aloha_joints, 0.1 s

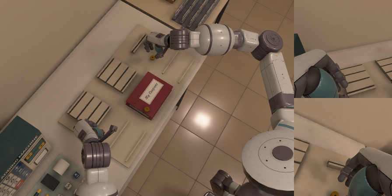R joints 123 51 -78 102 58 -82 62, 845 -253 79, -1 1 -100, 98 -20 -1, 34, tips 21 31 153, 34 85 154, 9 85 155. L joints 119 66 -60 112 83 -75 65, 739 260 207, -2 -46 -89, -99 -14 9, 17, tips 21 -39 153, 30 -76 155, 6 -76 155. Torso joints 281. Base. Camera 413 494 1386, 20 -37 -91, -76 -64 9
[2.075, 1.151, -1.042, 1.961, 1.445, -1.313, 1.126, 0.14, 0.021, -0.039, 0.153, 0.030, -0.076, 0.155, 0.006, -0.076, 0.155, 2.141, 0.897, -1.356, 1.780, 1.011, -1.432, 1.076, 0.29, 0.021, 0.031, 0.153, 0.034, 0.085, 0.154, 0.009, 0.085, 0.155, 0.281, 0.000, 0.000, 0.000]

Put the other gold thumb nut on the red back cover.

[2.076, 1.152, -1.041, 1.961, 1.446, -1.314, 1.126, 0.14, 0.021, -0.039, 0.153, 0.030, -0.076, 0.155, 0.006, -0.076, 0.155, 2.134, 0.900, -1.357, 1.781, 0.999, -1.424, 1.077, 0.28, 0.021, 0.031, 0.154, 0.034, 0.085, 0.154, 0.009, 0.085, 0.155, 0.281, 0.000, 0.000, 0.000]
